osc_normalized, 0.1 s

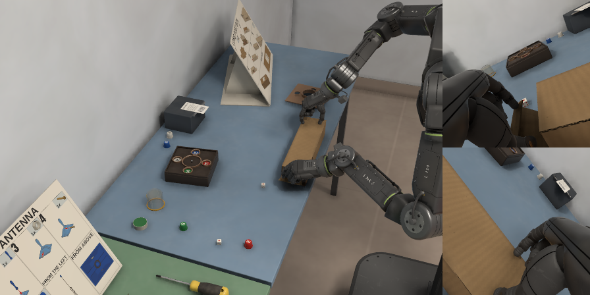R 454 -141 854, -1 0 -100, 96 28 -1, 29, tips 13 10 104, 13 67 105, 5 36 62, -8 34 56, -18 33 50. L 439 142 826, 41 -16 -90, -88 -31 -35, 24, tips 13 -15 104, 12 -67 105, 5 -37 61, -8 -33 55, -18 -33 49. Base. Camera 135 1431 1920, 31 -74 -60, -93 -37 -3

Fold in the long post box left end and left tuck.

[0.000, 0.000, 0.000, 0.000, 0.000, 0.000, 0.29, 0.000, 0.000, 0.000, -0.002, -0.002, 0.006, 0.000, 0.000, 0.000, 0.000, 0.000, 0.000, 0.000, 0.000, 0.000, -0.003, 0.002, 0.001, -0.002, -0.009, -0.005, 0.24, 0.000, 0.000, 0.000, 0.000, 0.000, 0.000, 0.000, 0.000, 0.000, 0.000, 0.000, 0.000, 0.000, 0.000, 0.000, 0.000, 0.000, 0.000]
